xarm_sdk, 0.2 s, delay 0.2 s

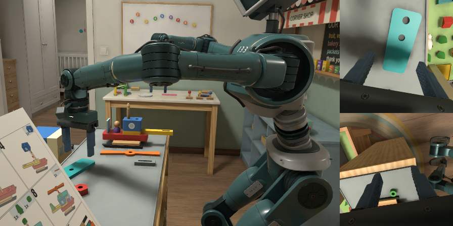R 431 -247 179, 1 -1 -100, -99 -11 -1, 50. L 586 231 69, -1 0 -100, 96 -26 -1, 74. Base. Camera 229 1005 391, 11 -96 -24, -99 -13 3
right.set_servo_cartesian([431.5, -247.2, 179.4, -179.2, -0.7, -83.7])
right.set_gripper_position(389)
left.set_servo_cartesian([586.0, 231.1, 69.0, -179.6, 0.0, 74.7])
left.set_gripper_position(569)
base.move(0.0, 0.0, 0.0)

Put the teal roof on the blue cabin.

right.set_servo_cartesian([430.3, -248.4, 179.7, -179.3, -0.7, -84.3])
left.set_servo_cartesian([587.8, 230.8, 56.0, -179.6, 0.0, 75.0])
base.move(0.1, 0.0, 0.0)
